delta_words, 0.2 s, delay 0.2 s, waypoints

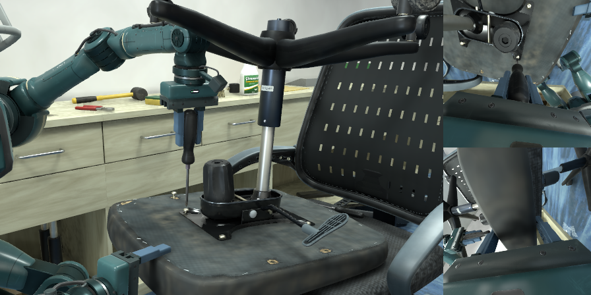R -108 379 686, 61 9 79, -8 100 -5, 73. L -71 182 885, -6 99 12, -87 1 -50, 30. Camera 988, 0 22 98, 100 1 0

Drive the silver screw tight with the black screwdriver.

R up 1 tipaway 0 close 10 L left 1 down 4 tipaway 0 close 29
